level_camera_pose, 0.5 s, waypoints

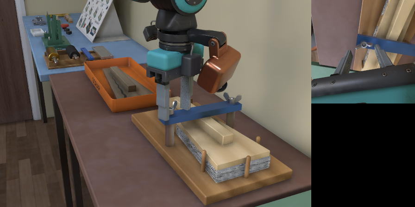R 38 277 611, 0 100 0, 67 0 74, 56. Camera 389, 0 40 92, 100 0 0
R509569403500600500567500574056

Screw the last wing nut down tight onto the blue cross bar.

R505569394500600500559500581056
